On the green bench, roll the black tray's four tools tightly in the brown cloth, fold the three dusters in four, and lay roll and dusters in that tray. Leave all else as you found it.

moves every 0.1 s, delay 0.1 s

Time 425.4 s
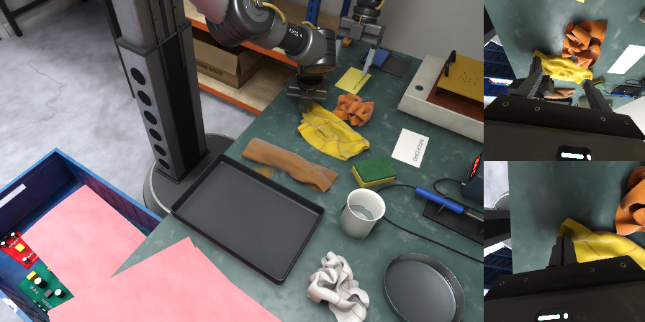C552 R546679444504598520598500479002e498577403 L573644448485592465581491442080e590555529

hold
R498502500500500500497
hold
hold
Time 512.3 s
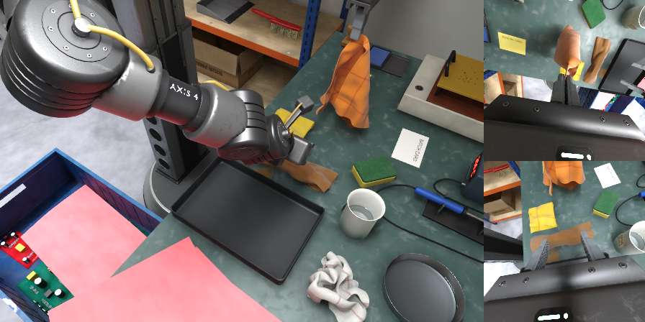C552 R528638376541571558582500442060e453546326 L562603424500600500442500419002e591507470

hold
hold
hold
hold
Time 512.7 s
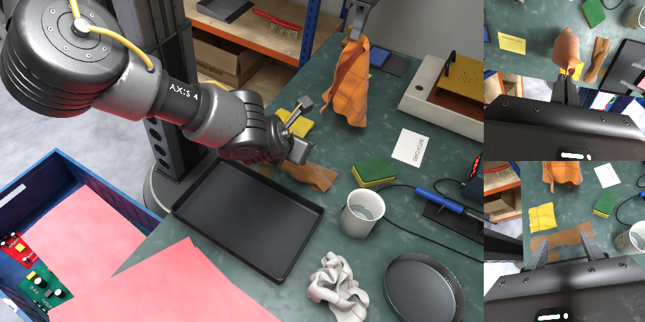C552 R528638376541571558582500442060e453546326 L562603424500600500442500419002e591507470

hold
hold
hold
hold
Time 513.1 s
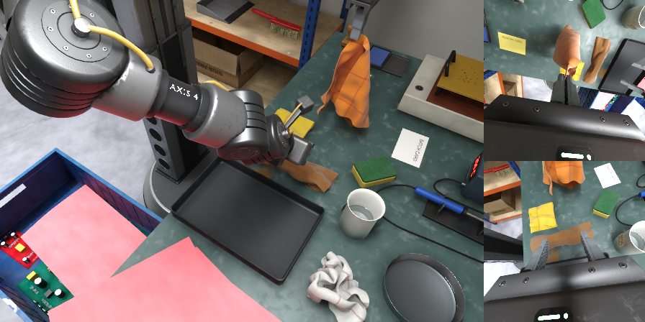C552 R528638376541571558582500442060e453546326 L562603424500600500442500419002e591507470

hold
hold
hold
hold
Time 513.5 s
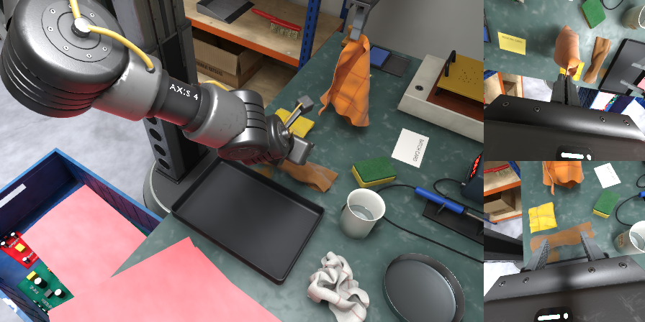C552 R528638376541571558582500442060e453546326 L562603424500600500442500419002e591507470

hold
hold
hold
hold
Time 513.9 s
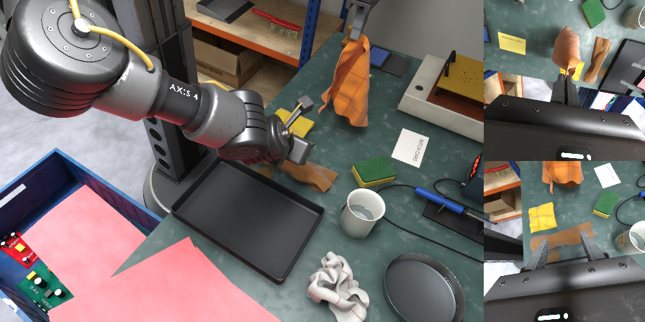C552 R528638376541571558582500442060e453546326 L562603424500600500442500419002e591507470

hold
hold
hold
hold
